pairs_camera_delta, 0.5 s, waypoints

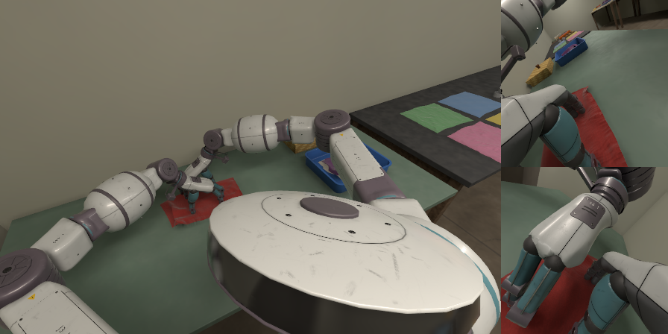R -224 101 1061, 4 75 66, -91 31 -29, 105, tips 21 -5 153, 29 120 154, 6 120 154. L -181 158 991, 6 75 65, -90 32 -29, 99, tips 21 1 154, 30 -118 155, 6 -119 154. Base. Camera 773, -5 -76 -65

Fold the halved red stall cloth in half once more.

R: position x=+1 y=+3 z=+3 rotation rx=-0.1 ry=+0.5 rz=-0.7 grip=-22 thumb thumb_x=+0 thumb_y=+12 thumb_z=+0 index index_x=+1 index_y=-9 index_z=+1 middle middle_x=+0 middle_y=-7 middle_z=+0 | L: position x=-1 y=+4 z=+3 rotation rx=-0.5 ry=-0.1 rz=+0.2 grip=-56 thumb thumb_x=+2 thumb_y=-37 thumb_z=-3 index index_x=+0 index_y=+25 index_z=-1 middle middle_x=+0 middle_y=+18 middle_z=-1 | base forward=+0 left=+0 turn_left=+0.0
